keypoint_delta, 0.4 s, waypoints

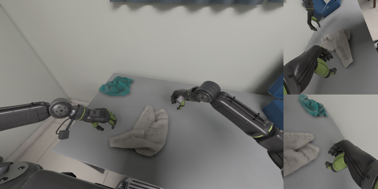R 198 465 377, -1 100 0, -33 0 94, 32, tips 15 24 124, 21 70 125, 4 71 125, -12 71 122, -28 73 109. L -175 490 251, 10 99 2, -96 10 -25, 37, tips 15 -21 124, 21 -73 126, 4 -73 125, -13 -73 122, -27 -76 110. Base. Head 13 45. Camera 1338, 0 71 70, 100 0 0

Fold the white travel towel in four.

R475515506502500505501500495t500500500i500500500m500500500r500501500l500500500 L503457536488499489490503512t500500500i500499500m500500500r500499499l500500500 B500500500 E499500
